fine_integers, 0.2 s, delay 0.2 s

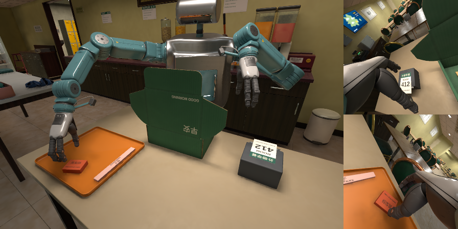R 617 -514 87, 0 0 -100, 100 -5 0, 65, tips 15 7 125, 21 87 125, 4 87 125. L 512 113 237, 0 0 -100, -100 0 0, 96, tips 15 12 123, 21 -106 124, 4 -106 125. Base. Camera 1081 -126 458, -89 -3 -45, -2 100 -3
61679,-51366,8677,-22714,-21653,-49,6533,1506,658,12473,2101,8678,12526,385,8704,12539,51210,11277,23690,22197,-22201,-14,9600,1522,1198,12310,2116,-10570,12422,409,-10624,12528,0,0,0

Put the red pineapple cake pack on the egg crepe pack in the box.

61895,-51363,5661,-22717,-21680,-52,6579,1513,667,12476,2098,8697,12526,389,8722,12541,51210,11274,23695,22197,-22200,-15,9600,1522,1198,12310,2116,-10570,12423,409,-10624,12528,2,1,0
